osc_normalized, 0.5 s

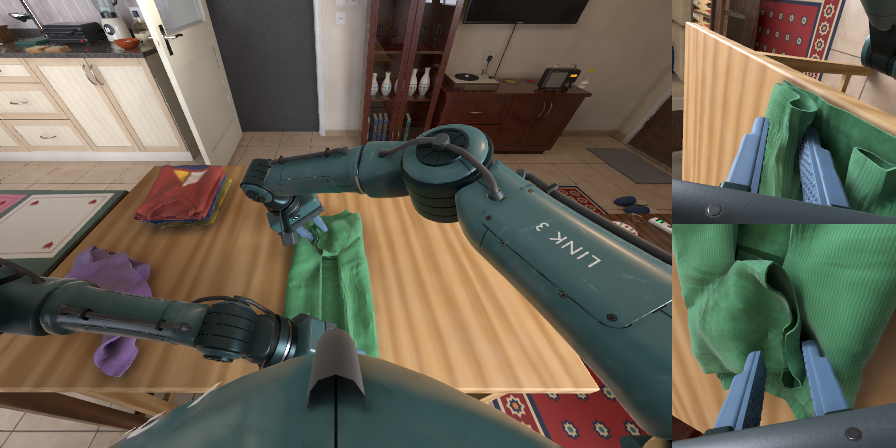R 525 49 840, 25 -39 -89, -31 84 -45, 30. L 241 -25 829, 1 -79 -61, 0 61 -79, 25. Base. Head 0 45. Camera 111 0 1280, 71 0 -71, 0 -100 0

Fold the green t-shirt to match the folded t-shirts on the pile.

[-0.020, 0.048, 0.012, 0.055, 0.000, 0.000, 0.45, 0.000, 0.060, 0.041, 0.000, 0.000, 0.000, 0.54, 0.000, 0.000, 0.000, 0.000, 0.000]
